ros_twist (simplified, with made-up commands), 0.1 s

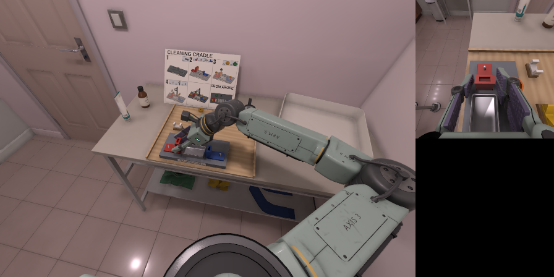R 624 238 65, -5 70 -71, 100 7 0, 44. Camera 232 21 569, 65 18 -74, 26 -96 0

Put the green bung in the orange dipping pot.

twist: {linear: {x: 0.002, y: -0.025, z: 0.070}, angular: {x: 0.00, y: 0.00, z: 0.00}}
gripper: {position: 0.044}
